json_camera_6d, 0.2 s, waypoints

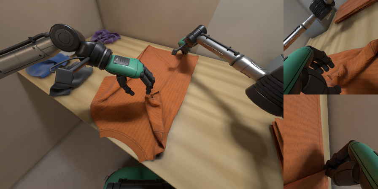R 290 -278 629, 51 28 81, -34 -80 49, 0, tips 14 45 123, 23 52 126, 5 45 124, -13 47 121, -27 49 109. L -8 -11 328, 27 59 76, -96 14 23, 41, tips 15 -19 124, 21 -74 126, 4 -75 125, -12 -75 122, -28 -77 109. Base. Head 0 34. Camera 348, 0 -62 -78
{"right": {"position": [0.290, -0.278, 0.629], "rotation": [-0.791, 0.524, 0.315, -0.336, -0.803, 0.493], "gripper": 0.000, "thumb": [0.014, 0.045, 0.123], "index": [0.023, 0.052, 0.126], "middle": [0.005, 0.045, 0.124], "ring": [-0.013, 0.047, 0.121], "little": [-0.027, 0.049, 0.109]}, "left": {"position": [-0.008, -0.011, 0.328], "rotation": [-0.026, 0.791, -0.611, -0.963, 0.143, 0.227], "gripper": 0.041, "thumb": [0.015, -0.019, 0.124], "index": [0.021, -0.074, 0.126], "middle": [0.004, -0.075, 0.125], "ring": [-0.012, -0.075, 0.122], "little": [-0.028, -0.077, 0.109]}, "base": [0.000, 0.000, 0.000], "head": [-0.001, 0.601]}

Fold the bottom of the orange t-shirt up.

{"right": {"position": [0.291, -0.277, 0.629], "rotation": [-0.791, 0.524, 0.315, -0.336, -0.803, 0.493], "gripper": 0.000, "thumb": [0.022, 0.084, 0.098], "index": [0.018, 0.025, 0.112], "middle": [0.005, 0.036, 0.118], "ring": [-0.013, 0.046, 0.121], "little": [-0.028, 0.049, 0.109]}, "left": {"position": [-0.008, -0.011, 0.326], "rotation": [-0.027, 0.790, -0.613, -0.964, 0.140, 0.224], "gripper": 0.041, "thumb": [0.015, -0.018, 0.125], "index": [0.021, -0.075, 0.126], "middle": [0.004, -0.075, 0.125], "ring": [-0.013, -0.075, 0.122], "little": [-0.028, -0.076, 0.109]}, "base": [0.000, 0.000, 0.000], "head": [-0.001, 0.601]}
